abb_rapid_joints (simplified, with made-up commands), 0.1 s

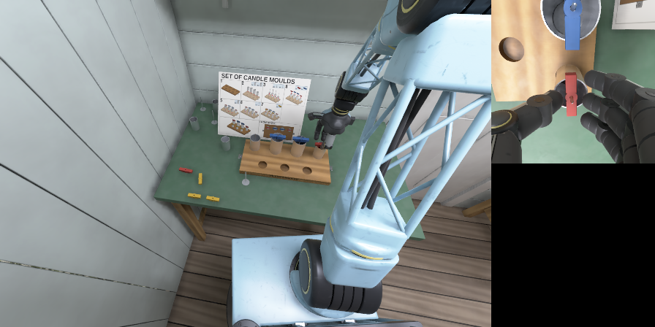R joints 9 19 -11 123 6 35 -9, 575 -167 97, 7 -2 -100, 97 -24 7, 23, tips 0 -25 176, 30 22 178, 0 22 178, -30 22 178. Torso joints 450. Base. Camera 13 200 745, 58 -3 -82, -5 -100 0
MoveAbsJ [8.5,18.5,-10.8,122.8,5.9,34.9,-9.2], v10, fine, tool0;
g_MoveTo 23.1;
Set_thumb [0.0,-24.7,175.7];
Set_index [30.3,21.7,178.3];
Set_middle [0.0,21.7,178.4];
Set_ring [-30.3,21.9,178.5];
Set_torso [450.4];
Set_base [0.0,0.0,0.0];

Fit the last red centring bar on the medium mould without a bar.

MoveAbsJ [8.5,18.4,-10.8,122.7,5.8,35.1,-9.2], v30, fine, tool0;
g_MoveTo 22.8;
Set_thumb [0.0,-25.1,175.7];
Set_index [30.3,22.0,178.2];
Set_middle [0.0,21.8,178.4];
